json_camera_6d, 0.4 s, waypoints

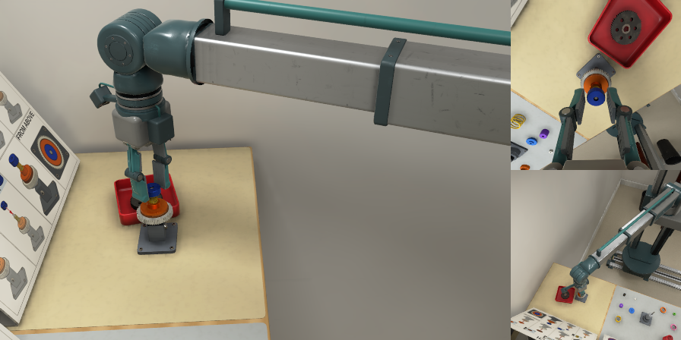R -158 22 943, 1 84 54, 61 -44 66, 32. Camera 634, -1 -84 -54
{"arm": {"position": [-0.158, 0.022, 0.943], "rotation": [-0.790, -0.322, 0.522, 0.613, -0.435, 0.659], "gripper": 0.032}}

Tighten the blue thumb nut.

{"arm": {"position": [-0.158, 0.022, 0.943], "rotation": [-0.791, -0.321, 0.520, 0.611, -0.435, 0.661], "gripper": 0.000}}
